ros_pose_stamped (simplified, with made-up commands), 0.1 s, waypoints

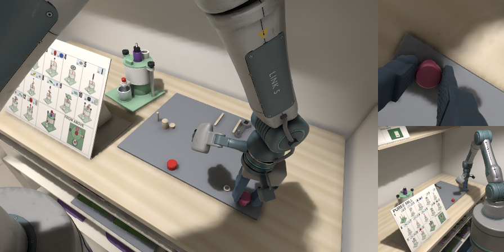R 451 -293 40, -2 6 -100, -34 94 7, 31. Base. Camera 113 -322 546, 64 36 -68, 54 -84 6
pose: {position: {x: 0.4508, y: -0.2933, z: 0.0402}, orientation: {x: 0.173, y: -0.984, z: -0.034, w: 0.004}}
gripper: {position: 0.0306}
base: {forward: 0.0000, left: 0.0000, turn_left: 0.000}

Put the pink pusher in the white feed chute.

pose: {position: {x: 0.4510, y: -0.2916, z: 0.0651}, orientation: {x: 0.173, y: -0.984, z: -0.036, w: 0.003}}
gripper: {position: 0.0285}
base: {forward: 0.0003, left: -0.0008, turn_left: 0.000}
